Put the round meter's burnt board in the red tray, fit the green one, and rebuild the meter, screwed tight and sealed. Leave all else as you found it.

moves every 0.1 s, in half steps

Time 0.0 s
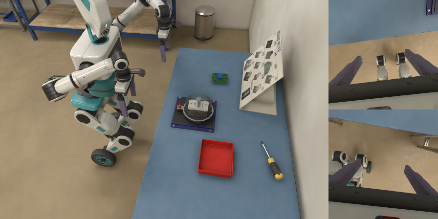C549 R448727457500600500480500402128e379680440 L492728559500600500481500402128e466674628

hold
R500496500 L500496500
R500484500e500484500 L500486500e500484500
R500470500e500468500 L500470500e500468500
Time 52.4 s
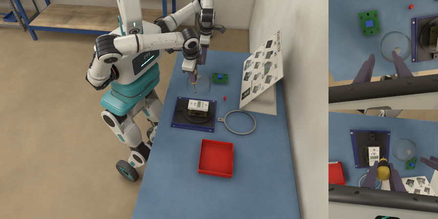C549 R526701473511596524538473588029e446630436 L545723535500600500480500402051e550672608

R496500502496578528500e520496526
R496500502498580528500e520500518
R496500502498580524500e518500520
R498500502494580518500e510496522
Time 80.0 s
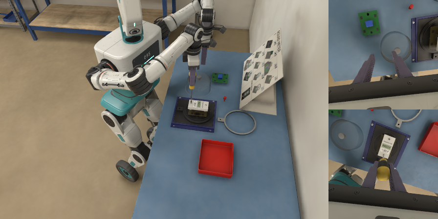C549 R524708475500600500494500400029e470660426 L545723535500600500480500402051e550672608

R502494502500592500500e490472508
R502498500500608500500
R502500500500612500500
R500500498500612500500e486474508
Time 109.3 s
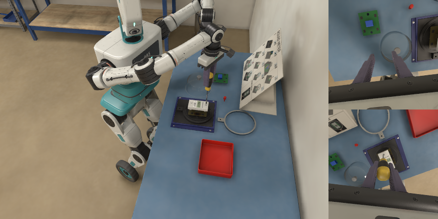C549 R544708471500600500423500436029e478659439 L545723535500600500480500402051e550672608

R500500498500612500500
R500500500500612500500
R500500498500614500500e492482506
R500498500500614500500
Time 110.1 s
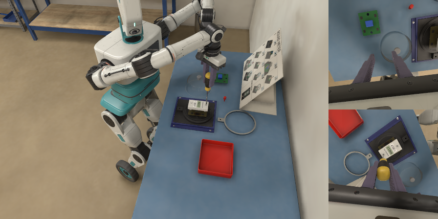C549 R543708470500600499448500586029e475653441 L545723535500600500480500402051e550673608

R500498500502612500500e492480510
R500498500500612500500
R498500500500612500500
R498500500500612500500
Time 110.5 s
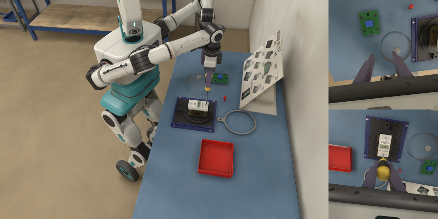C549 R543708470500600500531500595029e474649443 L545723535500600500480500402051e550672608

R500500500500614500500
R500500500500614500500
R500498500500612500500
R500498502500612500500e492480522
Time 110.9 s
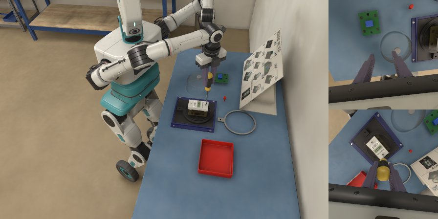C549 R543708470500600500593500538029e472646445 L545723535500600500480500402051e550672608

R498500502500604502500
R500506500500564500500
R500514500500514500500
R500510498500454500500
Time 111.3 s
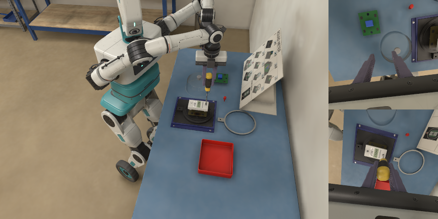C549 R543709471500600500600500491029e472644448 L545723535500600500480500402051e550672608

R500506498500408500500
R502506498500388500500
R502506498500384500500
R502506498500384500500
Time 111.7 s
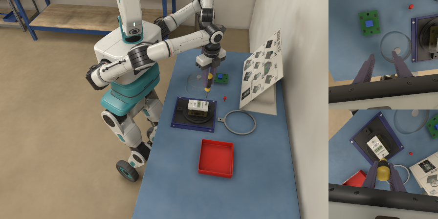C549 R543709471500600500578500563029e473648445 L545723535500600500480500402051e550672608

R502506498500384500500e506514486
R502506498500384500500
R502506498500384498500
R502506500500382498500
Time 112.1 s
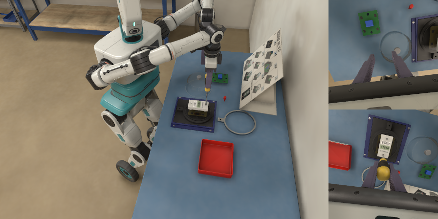C549 R543709470500600500502500600029e475651442 L545723535500600500480500402051e550672608

R502506500500382500500
R504506500500384500500
R502506500500384500500
R502506500502384500500e502514490
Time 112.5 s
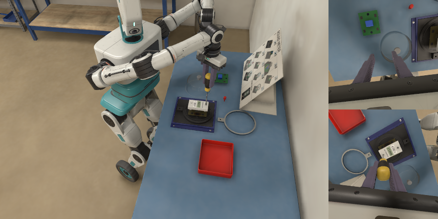C549 R543709471500600499424500566029e476655440 L545723535500600500480500402051e550672608

R502506500502384500500
R502506500502384500500
R502506500500384498500
R502506500500384498500
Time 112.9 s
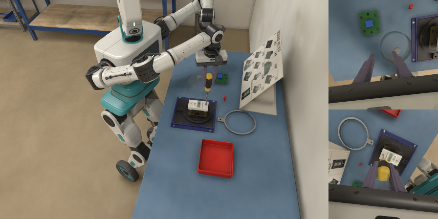C549 R543709471500600499401500484029e477658439 L545723535500600500480500402051e550672608

R502506500502384500500
R502506500502382500500
R502506502500382500500
R500506502500384500500
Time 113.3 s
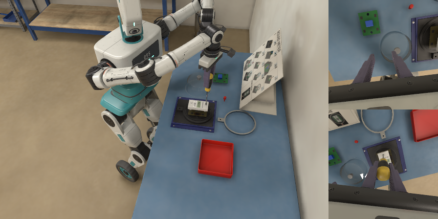C549 R543709471500600500449500414029e479661438 L545723535500600500480500402051e550672608

R500506500500392500500
R500506500502432500500
R502506500502476500500
hold
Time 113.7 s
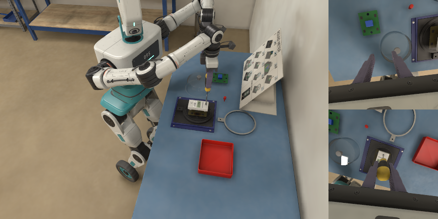C549 R543709471500600500498500400029e479663438 L545723535500600500480500402051e550672608

hold
hold
R500498500502506500500
R500492500502520500500e494488502
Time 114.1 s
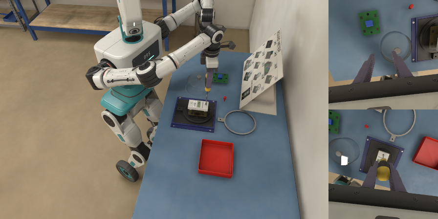C549 R543709471500600500496500400029e479663438 L545723535500600500480500402051e550672608

R502490500502556500500
R502494500500594500500
R500498500500610500500
R500500500500612500500
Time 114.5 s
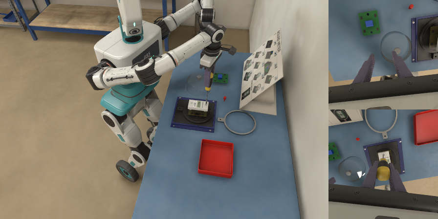C549 R544708471500600500439500421029e478660439 L545723535500600500480500402051e550672608

R500500500500612500500
R500500500500612500500
R500500500500612500500
R500498498500612500500e492482504
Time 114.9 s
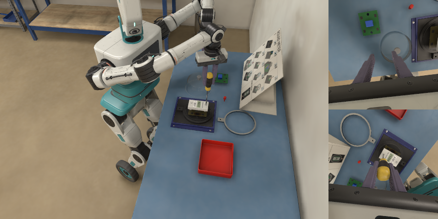C549 R544708471500600500400500495029e477657440 L545723535500600500480500402051e550672608

R500498500500612500500
R500500500500612498500
R500502498500614498500
R500498498502614500500
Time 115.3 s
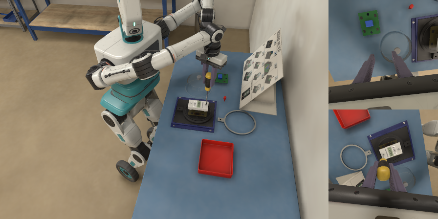C549 R544708470500600500431500572029e476654440 L545723535500600500480500402051e550672608

R500498500502612500500
R500500500500612500500e492480512
R498500500500612500500
R500498500500612500500
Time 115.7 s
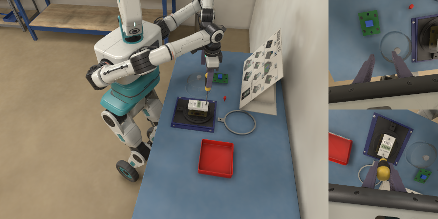C549 R543708470500600500510500599029e474650442 L545723535500600500480500402051e550672608

R500498500500612500500
R500500500500612500500
R498500502500612500500
R498500502500612502500
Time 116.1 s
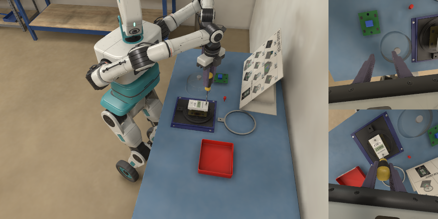C549 R543708470500600500582500557029e473647445 L545723535500600500480500402051e550672608

R500500500500612500500e492480522
R500500500500606500500
R498506500500566500500
R500512500500514500500
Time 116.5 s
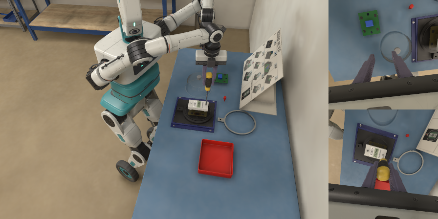C549 R543708471500600500599500490029e471644448 L545723535500600500480500402051e550672608

R500510500500454500500
R502506500500408500500
R502506498500388500500
R502506498500384500500
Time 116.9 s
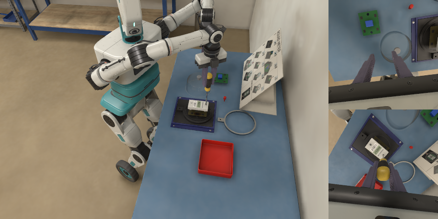C549 R543709471500600500590500544029e473647445 L545723535500600500480500402051e550672608

R502506498500384500500
R502506498500382500500
R502506498500382500500e506514488
R502506498500384500500
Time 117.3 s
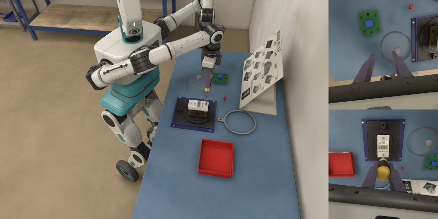C549 R543709471500600500523500597029e474650443 L545723535500600500480500402051e550672608

R502506500500384500500
R502506500500384500500
R502506498502384500500
R502506498502384500500
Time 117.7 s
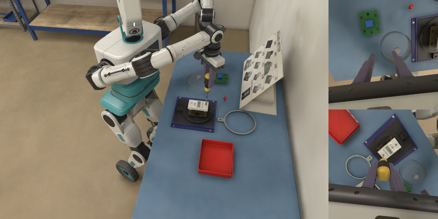C549 R543709471500600499441500580029e476654441 L545723535500600500480500402051e550672608

R502506500502384500500
R502506500500384498500
R502506500500382500500e502512492
R502506500502382500500
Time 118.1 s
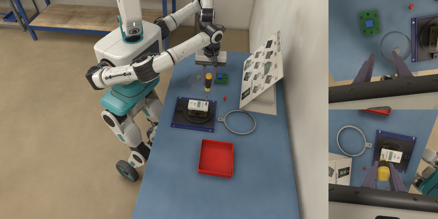C549 R543709471500600499400500506029e477657439 L545723535500600500480500402051e550672608

R502506500500384500500
R502506502500384500500
R502506500500384500500
R500506500502384500500
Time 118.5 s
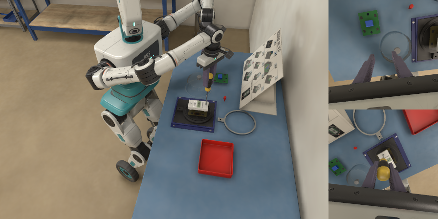C549 R543709471500600499432499427029e478660438 L545723535500600500480500402051e550672608

R500506500502384500500
R500506500500392500500
R500506500500432500500
R502506500502474500500
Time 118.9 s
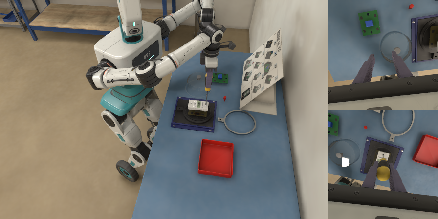C549 R543709471500600500496500400029e479662437 L545723535500600500480500402051e550672608

hold
hold
R500498502500506500500
R500492502500522500500
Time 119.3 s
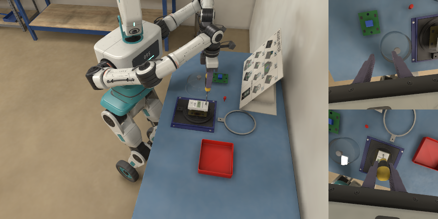C549 R543709471500600500496500400029e479662438 L545723535500600500480500402051e550672608

R500490500502558500500
R500494500502594500500e494484504
R502500498500608500500
R502500500500612500500
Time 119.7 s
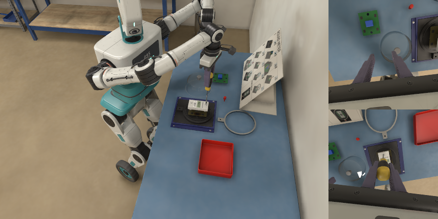C549 R543708471500600500439500421029e478660439 L545723535500600500480500402051e550672608

R500500500500612500500
R500498500500612500500
R500498500500612500500
R500500500502612500500
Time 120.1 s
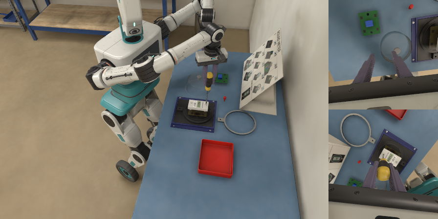C549 R544707471500600500400500494029e478657440 L545723535500600500480500402051e550672608

R500500498500612500500e488484502
R500500498500612500500
R500500500500614500500
R500500500500614498500
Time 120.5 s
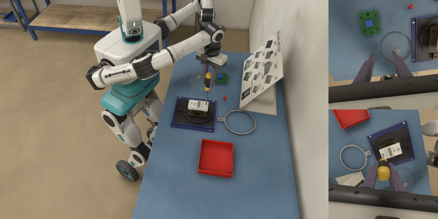C549 R544708470500600500431500572029e476654441 L545723535500600500480500402051e550672608

R500498500500612498500
R498498500500612500500e492480510
R500498500500612500500
R500500500500612500500
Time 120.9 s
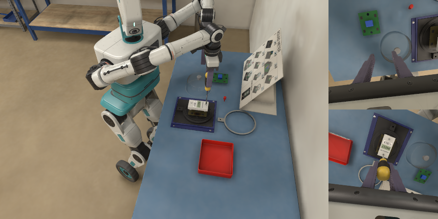C549 R543708470500600499510501599029e474650442 L545723535500600500480500402051e550672608

R498500500502612500500
R498500500502612500500
R500498500500612500500
R500500502500612502500e492480522
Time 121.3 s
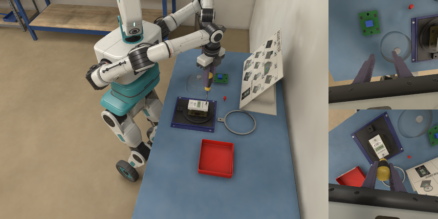C549 R543708470500600500582500557029e473647444 L545723535500600500480500402051e550672608

R500500502500612500500
R500500500500606500500
R500506498500566500500
R500512500500514500500
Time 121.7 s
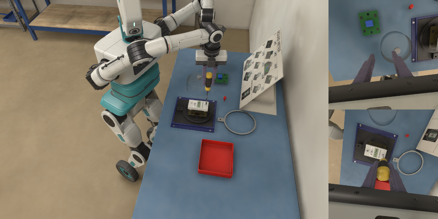C549 R543708470500600500599500490029e471644448 L545723535500600500480500402051e550672608

R500510500500454500500
R500506500500408500500
R500506500500388500500
R500506498500384500500
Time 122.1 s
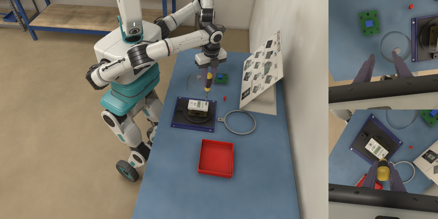C549 R543709471500600500590500544029e473647445 L545723535500600500480500402051e550672608

R502506498500382500500
R502506498500382500500
R502506498500384500500e506516490
R502506500500384500500
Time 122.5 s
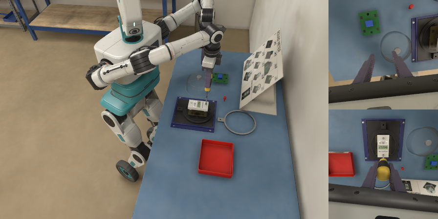C549 R543709470500600500523500597029e474650442 L545723535500600500480500402051e550672608

R502506500500384500500
R502506500500384500500
R502506498500384500500
R502506498502384500500
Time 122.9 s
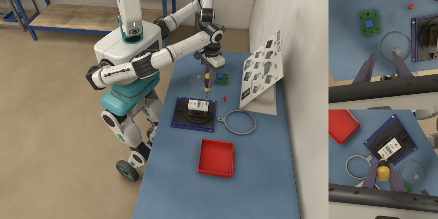C549 R543709471500600499440500580029e476654441 L545723535500600500480500402051e550672608

R502506498502384500500
R502506500500382498500
R502506502500382498500e502510492
R502506500500384500500
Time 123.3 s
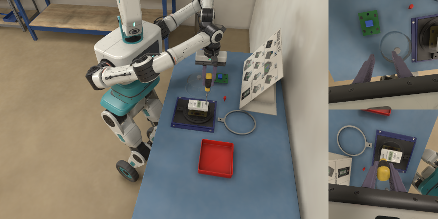C549 R543709471500600499400500505029e477657439 L545723535500600500480500402051e550672608

R502506500500384500500
R502506500502384500500
R502506500502384500500
R500506500500384500500
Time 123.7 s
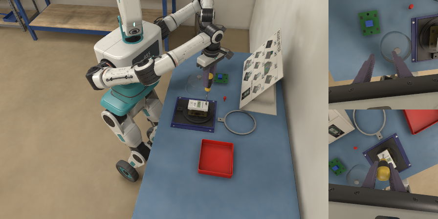C549 R543709471500600500431500427029e478660438 L545723535500600500480500402051e550672608

R500506500500384500500
R500506500500390500500
R502506500502432500500
R502506500502476500500
